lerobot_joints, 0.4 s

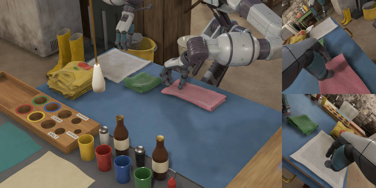R joints 119 41 -83 132 53 -83 71, 608 4 881, 1 0 -100, 94 35 1, 10, tips 21 43 153, 29 74 154, 6 73 154. L joints 69 76 -32 111 110 -71 -51, 608 376 829, 0 -2 -100, -25 97 -2, 35, tips 21 -31 153, 29 -86 155, 6 -86 155. Torso joints 291. Base. Camera 1669 1528 1805, -50 -67 -55, -79 62 -3
{"right_j1.pos": 119.2, "right_j2.pos": 40.8, "right_j3.pos": -82.5, "right_j4.pos": 132.5, "right_j5.pos": 53.5, "right_j6.pos": -82.9, "right_j7.pos": 71.0, "right_grip.pos": 8, "right_thumb_x.pos": 21.3, "right_thumb_y.pos": 42.9, "right_thumb_z.pos": 153.1, "right_index_x.pos": 29.4, "right_index_y.pos": 73.5, "right_index_z.pos": 154.2, "right_middle_x.pos": 5.6, "right_middle_y.pos": 72.8, "right_middle_z.pos": 154.1, "left_j1.pos": 69.4, "left_j2.pos": 76.4, "left_j3.pos": -32.0, "left_j4.pos": 111.0, "left_j5.pos": 109.6, "left_j6.pos": -71.2, "left_j7.pos": -51.0, "left_grip.pos": 30, "left_thumb_x.pos": 20.8, "left_thumb_y.pos": -30.5, "left_thumb_z.pos": 153.5, "left_index_x.pos": 29.4, "left_index_y.pos": -86.1, "left_index_z.pos": 154.9, "left_middle_x.pos": 6.2, "left_middle_y.pos": -86.5, "left_middle_z.pos": 155.0, "t1.pos": 291.1, "forward.pos": 0.0, "left.pos": 0.0, "turn_left.pos": 0.0}

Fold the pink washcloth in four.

{"right_j1.pos": 119.2, "right_j2.pos": 40.8, "right_j3.pos": -82.5, "right_j4.pos": 132.4, "right_j5.pos": 53.5, "right_j6.pos": -83.0, "right_j7.pos": 71.0, "right_grip.pos": 9, "right_thumb_x.pos": 21.6, "right_thumb_y.pos": 43.3, "right_thumb_z.pos": 153.3, "right_index_x.pos": 29.3, "right_index_y.pos": 73.7, "right_index_z.pos": 154.3, "right_middle_x.pos": 5.6, "right_middle_y.pos": 73.0, "right_middle_z.pos": 154.2, "left_j1.pos": 68.9, "left_j2.pos": 76.3, "left_j3.pos": -32.2, "left_j4.pos": 110.8, "left_j5.pos": 109.3, "left_j6.pos": -70.7, "left_j7.pos": -51.4, "left_grip.pos": 30, "left_thumb_x.pos": 21.9, "left_thumb_y.pos": -30.5, "left_thumb_z.pos": 153.4, "left_index_x.pos": 29.4, "left_index_y.pos": -85.2, "left_index_z.pos": 154.9, "left_middle_x.pos": 5.2, "left_middle_y.pos": -85.7, "left_middle_z.pos": 154.4, "t1.pos": 291.1, "forward.pos": 0.0, "left.pos": 0.0, "turn_left.pos": 0.0}
